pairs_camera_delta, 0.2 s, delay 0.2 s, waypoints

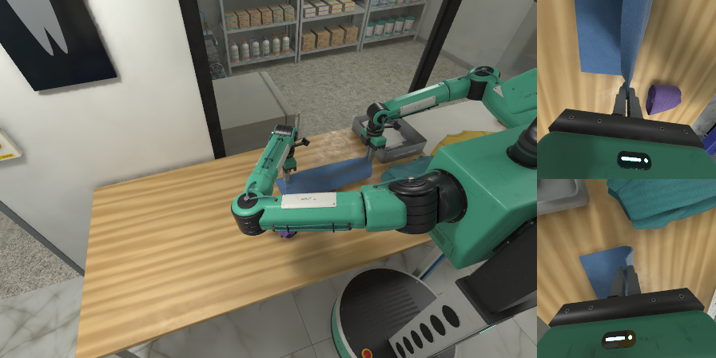R 443 -97 1230, 7 76 65, 30 61 -74, 6. L 74 -5 1158, 6 75 66, 30 62 -73, 4. Base. Camera 990, -2 -67 -74

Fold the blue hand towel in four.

R: position x=-8 y=-9 z=+26 rotation rx=-6.6 ry=+1.8 rz=-1.4 grip=+1 | L: position x=-8 y=-9 z=+26 rotation rx=-7.0 ry=+1.8 rz=-1.5 grip=-4 | base forward=+0 left=+0 turn_left=+0.0
